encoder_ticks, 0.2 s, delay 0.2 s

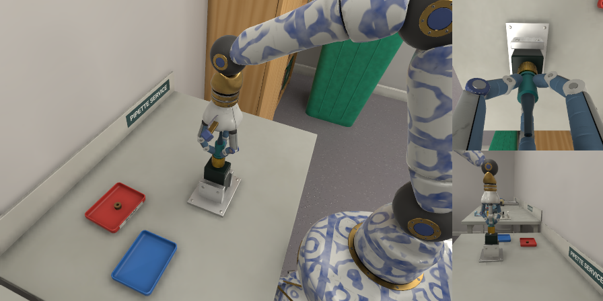R joints 14 20 6 104 -3 56 22, 491 -68 934, 1 0 -100, 87 -49 1, 17, tips 0 -16 144, 13 9 144, -15 8 144. Torso joints 469. Base. Camera 319 432 1433, 21 -69 -69, -93 -37 9
2204,2273,2114,3232,2019,2684,2304,17,0,-16,144,13,9,144,-15,8,144,469,0,0,2048

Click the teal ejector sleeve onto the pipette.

2203,2277,2113,3235,2019,2680,2304,25,0,14,124,-21,-12,113,21,-13,113,467,0,0,2048
